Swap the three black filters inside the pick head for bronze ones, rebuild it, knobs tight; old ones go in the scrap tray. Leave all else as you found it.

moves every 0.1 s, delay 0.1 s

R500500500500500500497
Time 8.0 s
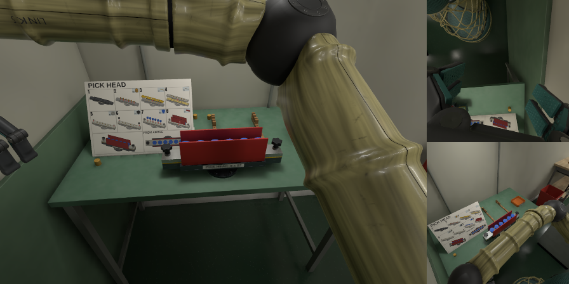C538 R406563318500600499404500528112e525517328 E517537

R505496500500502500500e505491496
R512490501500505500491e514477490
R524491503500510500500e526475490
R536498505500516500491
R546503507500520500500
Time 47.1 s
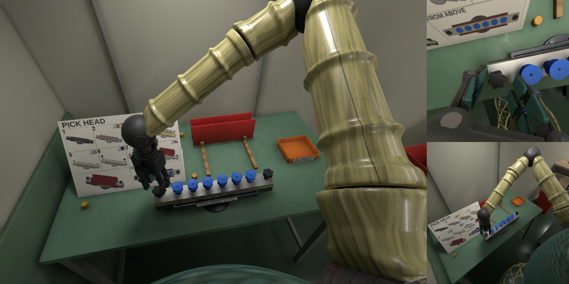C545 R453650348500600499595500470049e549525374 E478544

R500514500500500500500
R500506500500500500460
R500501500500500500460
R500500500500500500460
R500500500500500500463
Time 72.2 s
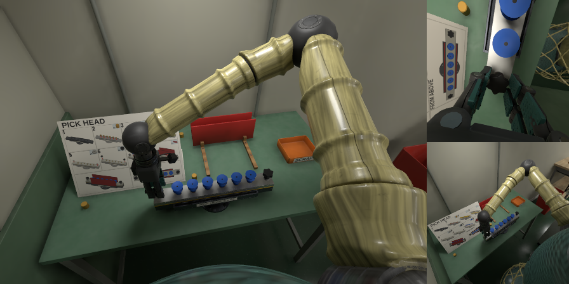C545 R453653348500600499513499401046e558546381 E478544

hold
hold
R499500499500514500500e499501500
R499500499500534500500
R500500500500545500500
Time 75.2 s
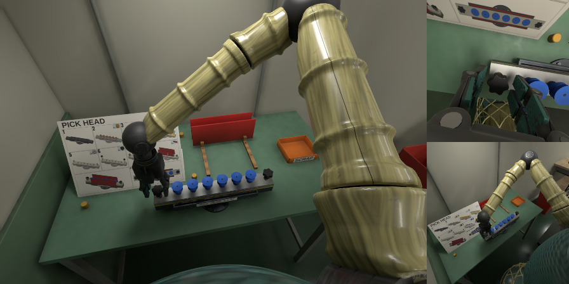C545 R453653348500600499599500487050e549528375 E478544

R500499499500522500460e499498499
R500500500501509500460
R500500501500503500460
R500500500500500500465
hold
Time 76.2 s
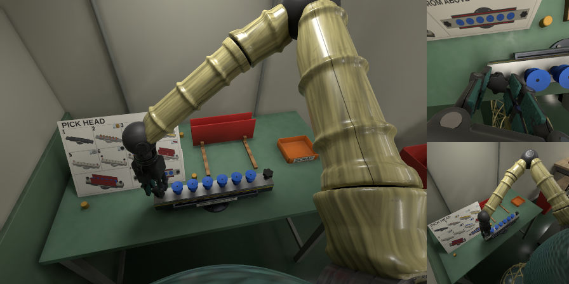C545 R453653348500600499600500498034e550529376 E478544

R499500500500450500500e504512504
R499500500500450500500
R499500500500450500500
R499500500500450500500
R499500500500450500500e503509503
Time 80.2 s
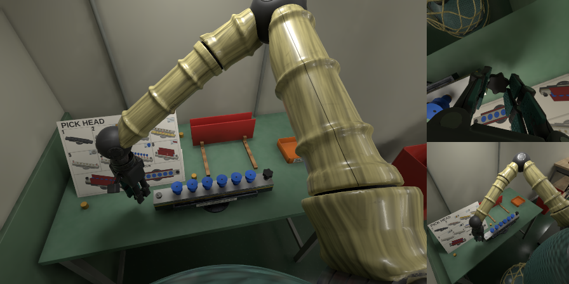C545 R436655345500600499424501565034e526522370 E478544

R491526500500536500500
R496536501500519501500
R499536499500506501500
R500529498
R500520500
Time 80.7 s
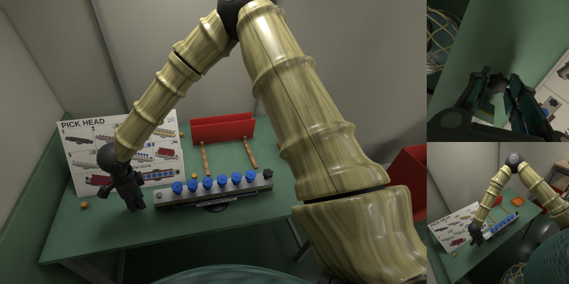C545 R433671344500600499459501591034e514530371 E478544

R500511500
R500503500500500500516
R500500499
hold
hold
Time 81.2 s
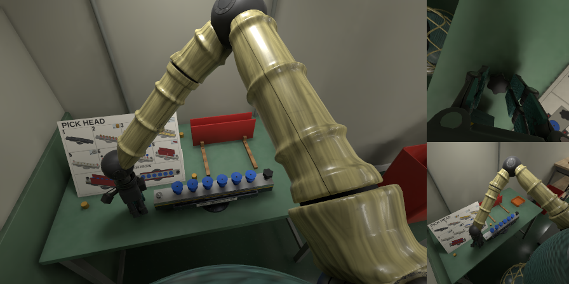C545 R433675344500600499459501591050e513532371 E478544

hold
hold
R501485500
R502469500500500500497
R509461501e522472494
R519461503500500500492
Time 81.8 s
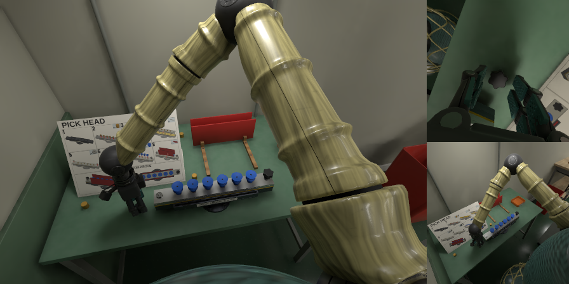C545 R434667344500600499459501591047e519524369 E478544

R530468506
R537478508500500499496
R534490508
R526501505
R514512502
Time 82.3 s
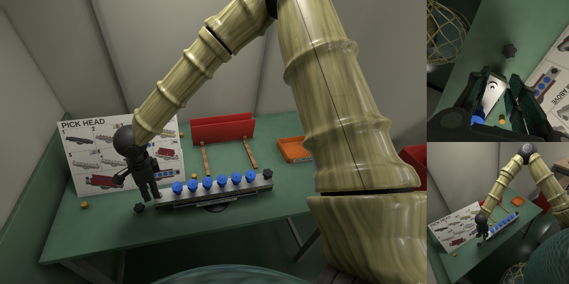C545 R450654348500600499459501591036e537516369 E478544

R505517501
R501513501
R500505500
hold
hold
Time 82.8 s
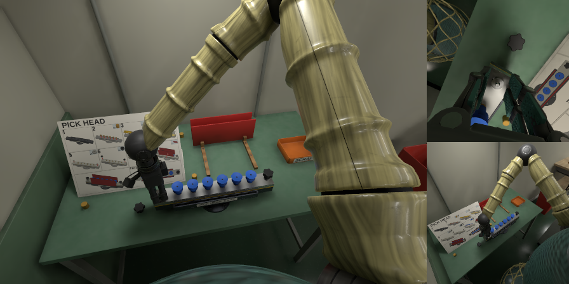C545 R453660348501600499459501591036e536519370 E478544

R499500500500500500464
hold
hold
hold
hold
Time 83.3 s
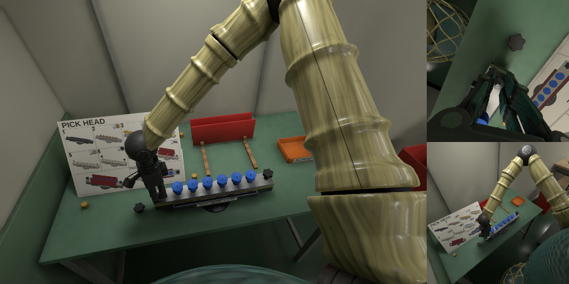C545 R453660348501600499459501591017e536519370 E478544

hold
R498487501500505500500
R496477503500512500500
R491481507500524501500
R486493510501536501500
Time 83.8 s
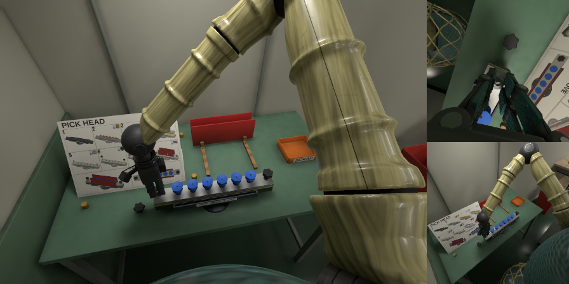C545 R451653350500600499478501598017e537515368 E478544

R484499512500544500500e478488490
R483500513500547500500e475487488
R483499513500548500500e474488487
R484500513501548500500e473489487
R484507513501547500500e470492488
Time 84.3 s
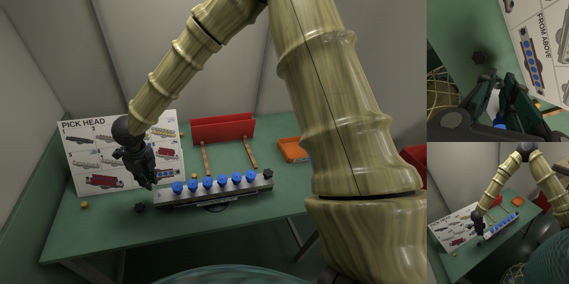C545 R442653357500600499563500578017e524508362 E478544

R485516511500543500500e467499490
R490527507500529500500
R495536503501514500500
R499539501
R500537500
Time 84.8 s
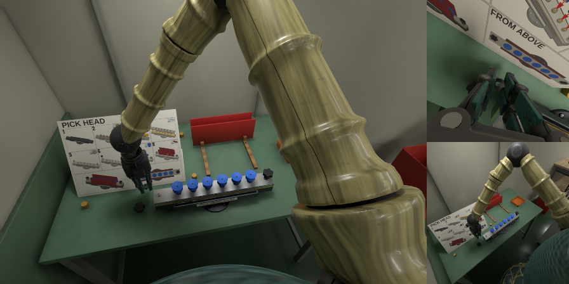C545 R437669361501600499591500541017e508514361 E478544

R500530499
R501521500
R500511500500500501500
R500504500500500500519
R501501500500500500500
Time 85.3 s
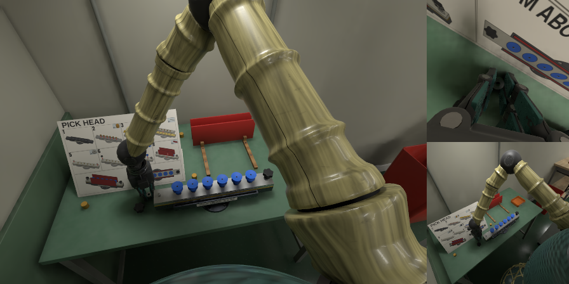C545 R437679361500600499591500542021e503521362 E478544

hold
hold
hold
hold
R499484500
R499469500e514479494
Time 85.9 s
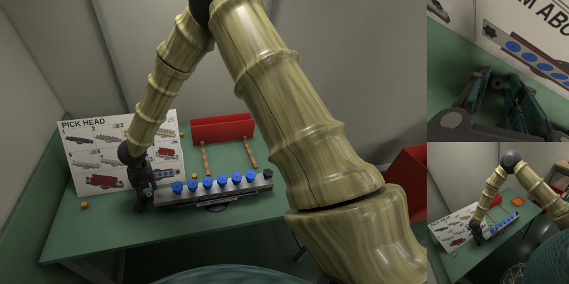C545 R437677360500600499591500542036e505519362 E478544

R500460499
R501459498
R504458500500502500500
R507459501500504500500
R519462502500509499500
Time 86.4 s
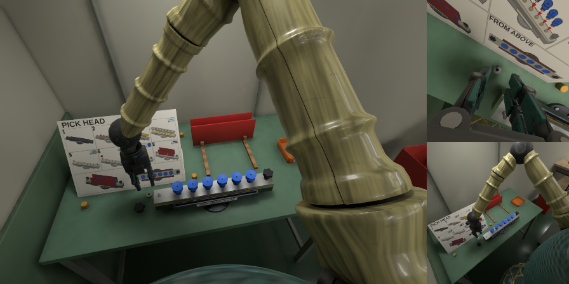C545 R439654361500600500592500539036e517505357 E478544

R532468501499514499503
R543479502499519500500e533472486
R552491504500523500500
R555497503500525500500
R556499503500526499503
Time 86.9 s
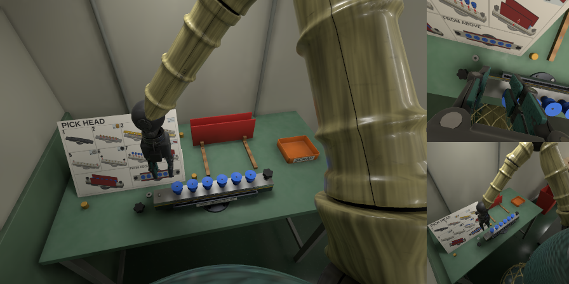C545 R463644362499600500600501502039e535490350 E478544

R556500503500525499500
R556501503500525499500
R556500503499526499500e521484485
R556500503500526499504e521485484
R557500503500525499500e521487485
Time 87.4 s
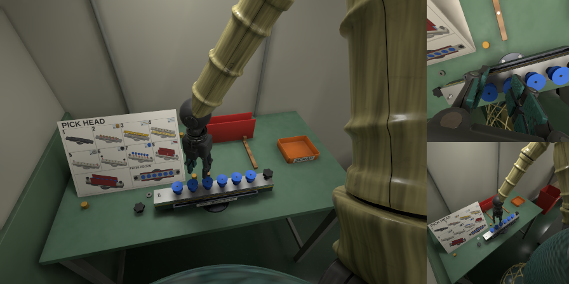C545 R494644364499600499589500454046e548481342 E478544

R557500503500525499500
R556500504500525499500
R556501504500525499503
R556500504500525499500
R556500503500525499500
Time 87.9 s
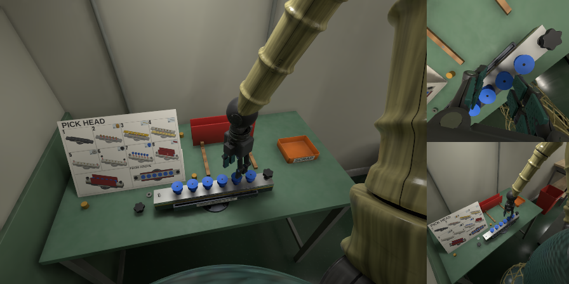C545 R525645366499600499557500418049e563476335 E478544

R554500503500524499500
R549501503500522498500
R539507503500518498500
R527514502500513499503
R514519502500506499500
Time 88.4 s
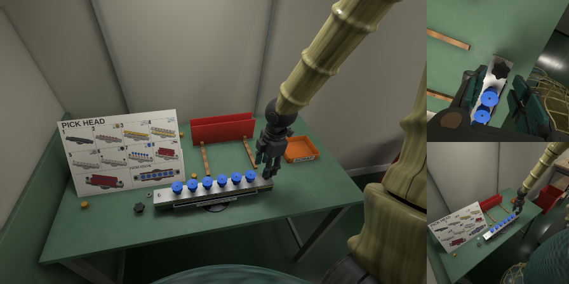C545 R549648367499600499523499403051e574477333 E478544

R505519501
R501513500
R499505500501500499460
R500500499501501499460
R500499499500500500460
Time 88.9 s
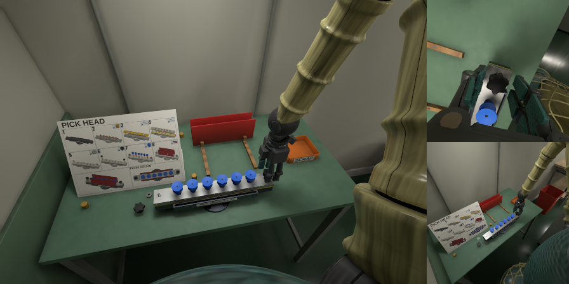C545 R550653368500600500521500402035e568480339 E478544

R500500499499500500465
hold
hold
R500500499499476500500
R500500499499452500500e530506499
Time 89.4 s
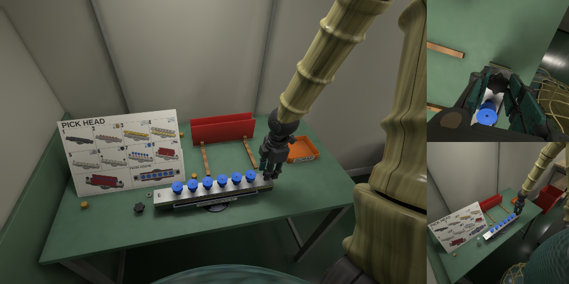C545 R551653367500600500535500406034e571480338 E478544

R501500499499444500500
R500500499499444500500
R500500499499444500500
R500500499499444500500
R500500499499444500500
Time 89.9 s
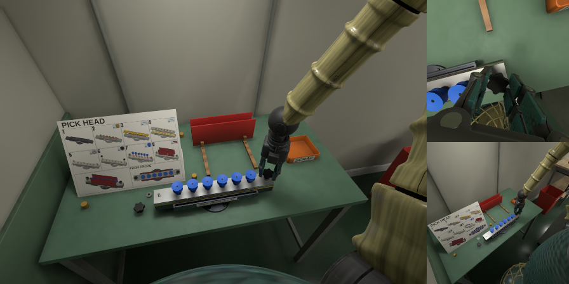C545 R550653367500600500599500486034e594487337 E478544

R500500499499444500500e544522498
R500500499499445500500
R500500500499446500500
R500500499500447500500
R500500499500448500500
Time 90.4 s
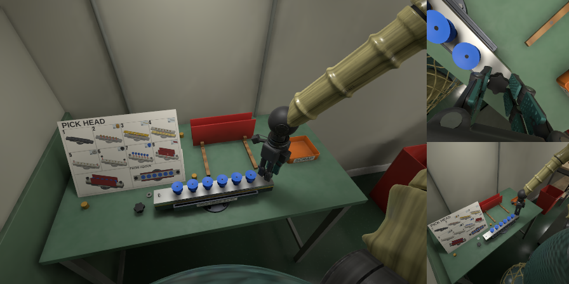C545 R550654367500600499561501579034e614499335 E478544

R500500499500449500500
R500500499500450500500
R500500499500450500500
R500500499500449500500
R500500499500449499500
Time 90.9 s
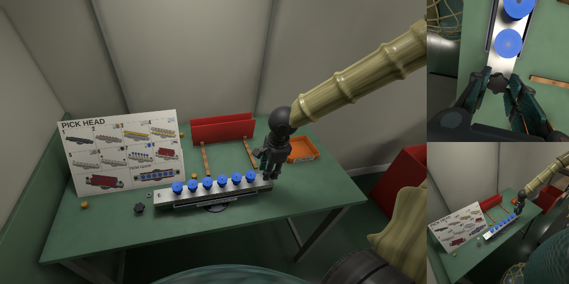C545 R550654367499600499469500595034e625507334 E478544

R500500499500450499500
R500500499500450500500
R500500499500449500500
R500500499500449499500
R500500499500449499500
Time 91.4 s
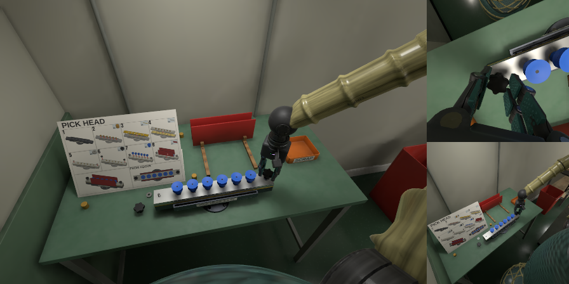C545 R550654367499600499404499527034e630513333 E478544

R500500499500449499500e509511499
R500500499500449499500
R500500499500450499500
R500500499500459499500
R500500499500476499500
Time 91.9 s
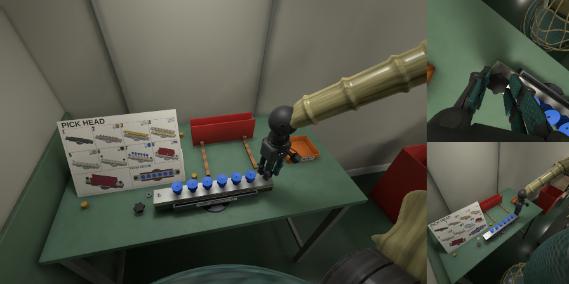C545 R550653367499600499420499440034e635518332 E478544

R500500499500489499516
hold
hold
hold
R499500500500512500500
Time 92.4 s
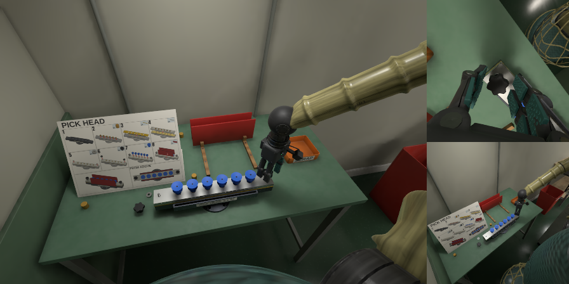C545 R550653367500600499426499432050e635517333 E478544

R500500500500533500500
R500500500500546500500
R499499500501550500500
R499499500500551500500
R499499499500551500500
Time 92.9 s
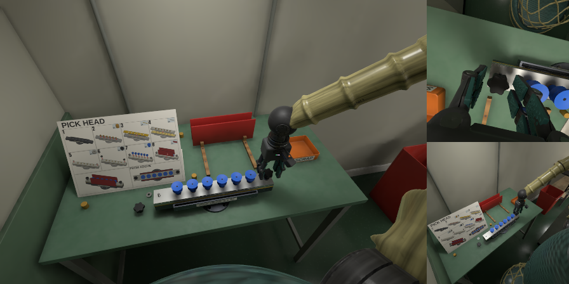C545 R550654367500600499400500508050e631514333 E478544

R500500499500551500500
R500500500500550500500
R500499500500550500500
R500499500500551500500
R499500499501551500500
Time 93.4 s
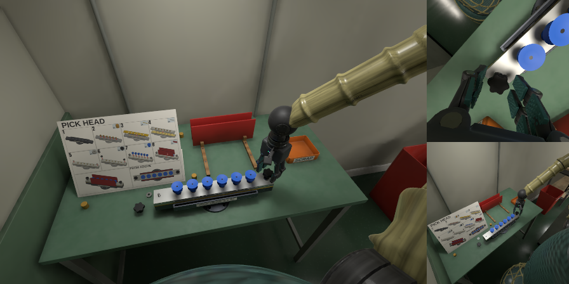C545 R550653367500600499451501587050e626508334 E478544

R499500499500550500500
R499499500500550500500
R500499500500551500500
R500500500500551500500
R500499500500551500500
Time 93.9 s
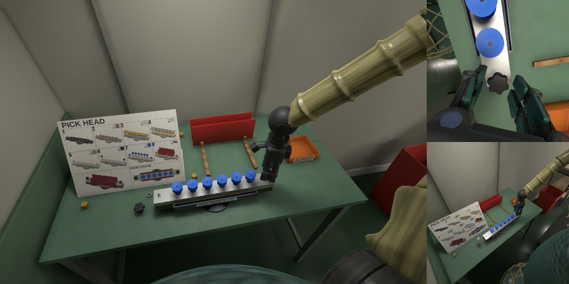C545 R550654367500600499545501589050e617501335 E478544

R499499500500552500500
R499499499500552500500e471481503
R500500499500552499500
R499500499500553499500
R499500500501554500500
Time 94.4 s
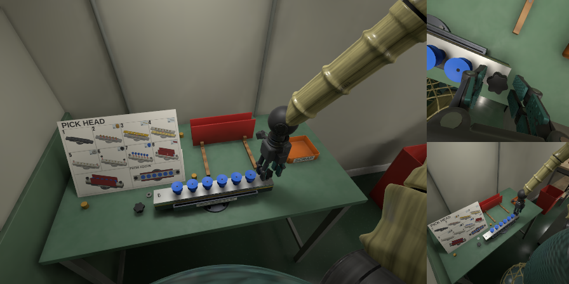C545 R550654367500600499600500509050e601491337 E478544

R500499500501555500500e458480502
R500499499500556500500
R499499499500556500500e455484502
R499499500500555500500
R500499500500553500500
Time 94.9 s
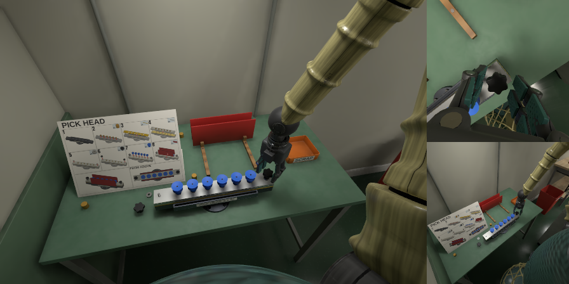C545 R550653367500600499555499417050e578482338 E478544

R501500500500537500500
R500500500500518500460
R500500500500507500460
R500500499500502500460
R499500499500500500463
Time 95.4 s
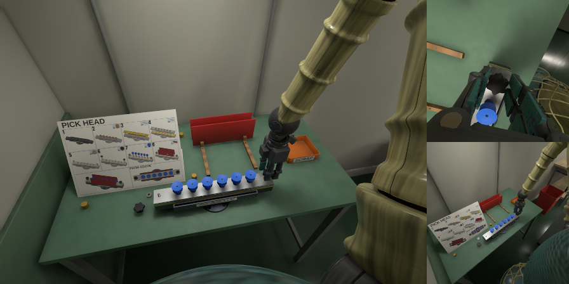C545 R551653367500600499520500402034e571480338 E478544

hold
hold
R500500499500475500500
R500500499500451500500e530507499
R500500499500444500500
R500500499500444500500
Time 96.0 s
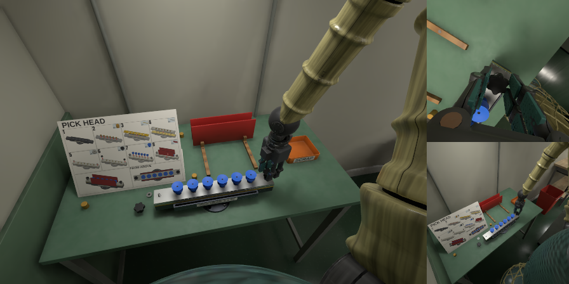C545 R551653367500600500562500422034e581483338 E478544

R500500499499443500500
R500500499499443500500
R500500499499444500500
R500500499499445500500e539521497
R500500499499446500500
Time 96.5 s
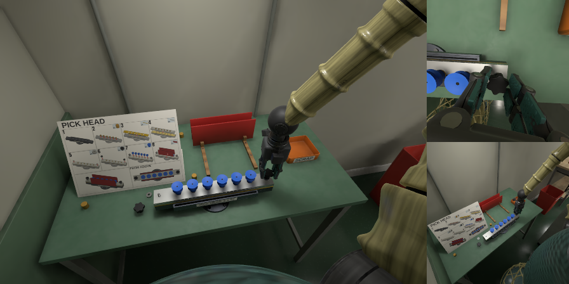C545 R550653367500600499599500517034e605493336 E478544

R500500499500446500500
R500500499500447500500
R501500499499448500500
R501500499499448500500
R501500499500448500500
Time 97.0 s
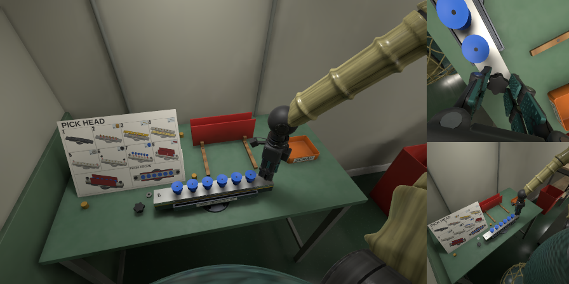C545 R550653367500600499539501592034e620503334 E478544

R501500499500449500500
R501500499499449500500
R501500500500448499500
R501500500500448499500
R501500500500449499500
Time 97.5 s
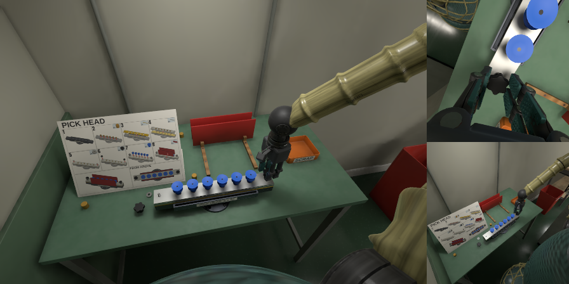C545 R550653367499600500444500583034e628510333 E478544

R501500500500449499500
R501500500500449499500
R500500500500449499500
R500500500500448499500
R500500500500449499500e509511499
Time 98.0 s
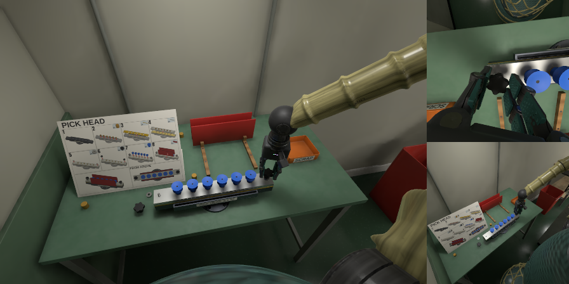C545 R550653367499600499400499500034e633515332 E478544

R500500500500450499500
R500500500500457499500
R500500500500474499500
R500500500500488499517
hold
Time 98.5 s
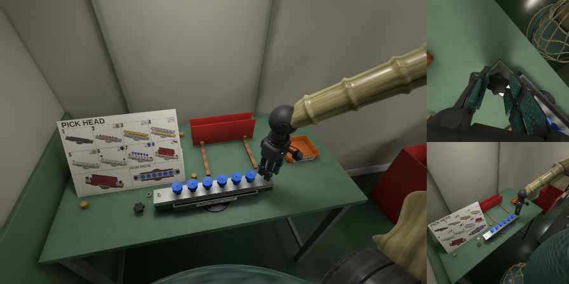C545 R550653367499600499425498434034e636519332 E478544

hold
hold
R499499499500510500500
R499500499500530500500
R500500500500545500500
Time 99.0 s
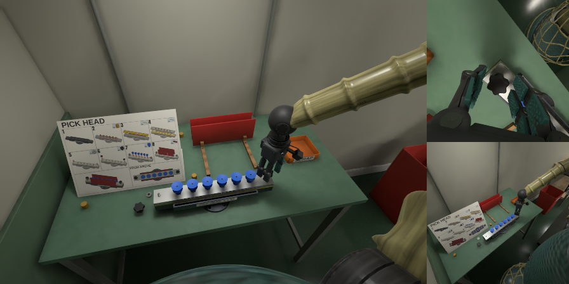C545 R550653367500600499418499443051e635517332 E478544

R499499500501550500500
R499499500501551500500
R500500499500551500500
R500500499500551500500
R500499500500551500500
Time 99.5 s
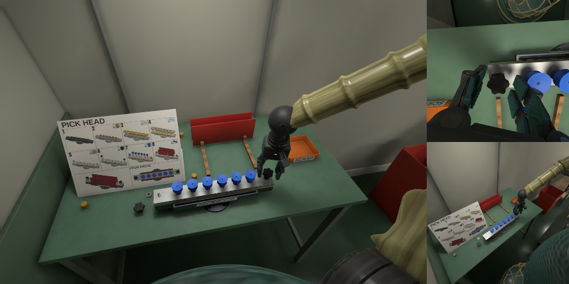C545 R550653367500600499406500535051e630512333 E478544

R499499500500550500500
R499500500500550500500
R500500499500551500500
R500499499500551500500
R499499500501550500500
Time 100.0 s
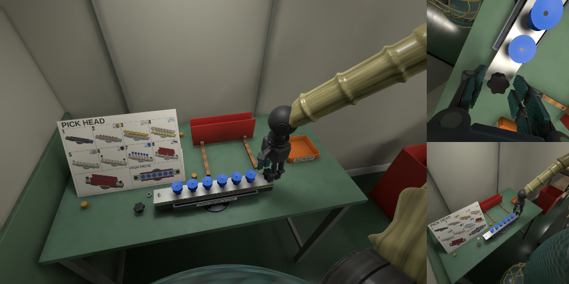C545 R550653367500600499477501597051e624506334 E478544

R499500500501550500500
R499499500500551500500
R500499500500551500500
R500500500500551500500e478483503
R499500499500552500500
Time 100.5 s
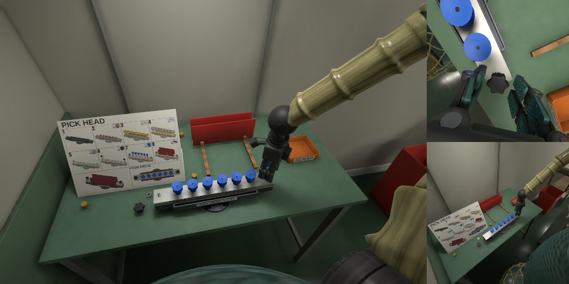C545 R550653367500600499568501574051e614498335 E478544

R499499499500553500500
R500499499500553500500
R500499500501554500500e463479503
R500500500501555500500e456478504
R498500500500555500500e454480503
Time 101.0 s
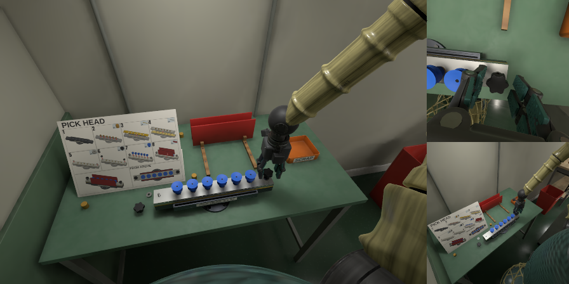C545 R550653367500600499598500479051e595488337 E478544

R499499500500555500500
R500499499500556500500
R500499499500554500500
R500500500500539500500
R500500500500520500460
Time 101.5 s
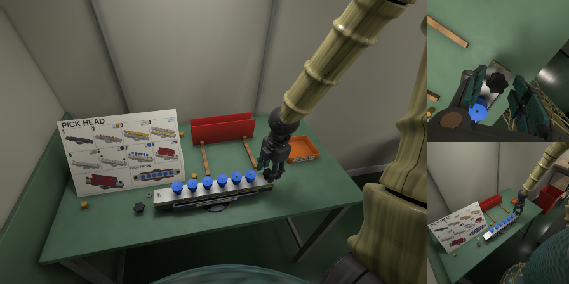C545 R551653367500600500532500405051e574481338 E478544

R500500500500508500460
R500499500500502500460
R500499499500499500464
hold
hold
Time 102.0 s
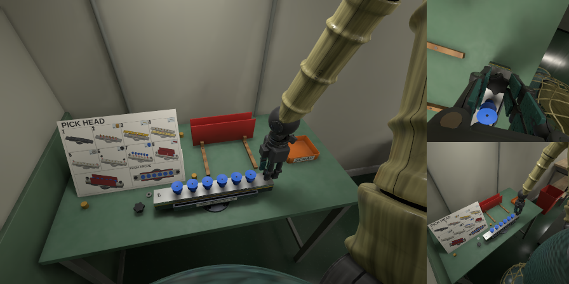C545 R551653367500600500521500402034e573480338 E478544

R500499499499476500500
R500499499499452500500e533508499
R500499499500444500500e541512499
R500499499500444500500
R500500499499444500500
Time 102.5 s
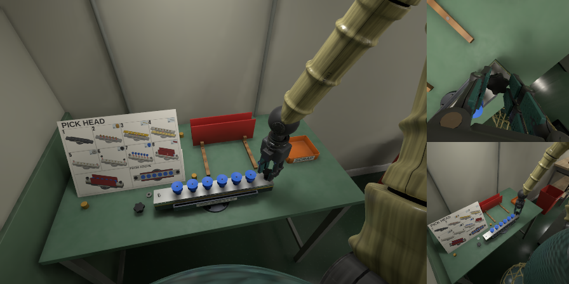C545 R551653367500600500578500437034e589485337 E478544

R500500499499444500500
R500500499499445500500
R500500499499446500500
R500500499500446500500e530519497
R500500499500446500500
